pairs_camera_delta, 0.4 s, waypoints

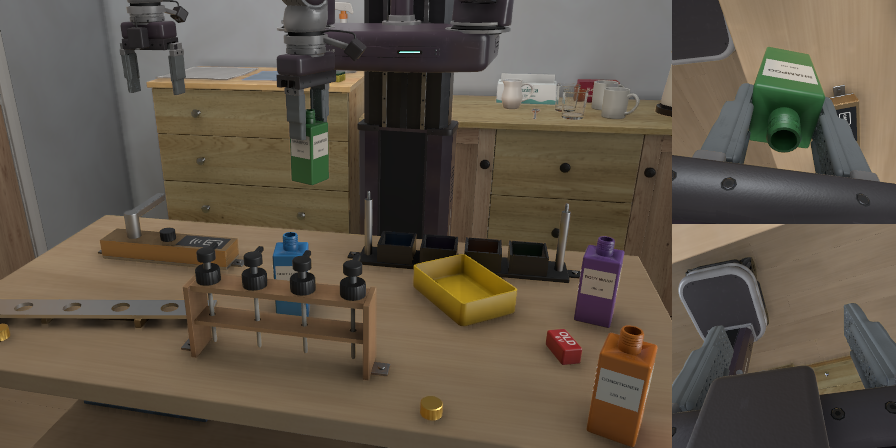R -356 -271 1193, 2 93 38, -94 -11 32, 94. L -46 -160 1012, 2 93 37, -60 31 -74, 47. Base. Camera 453, -2 -93 -38

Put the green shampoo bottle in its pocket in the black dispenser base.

R: position x=+0 y=+0 z=+0 rotation rx=+0.0 ry=+0.0 rz=+0.1 | L: position x=+153 y=-13 z=-55 rotation rx=+0.4 ry=-8.8 rz=-4.2 grip=-3
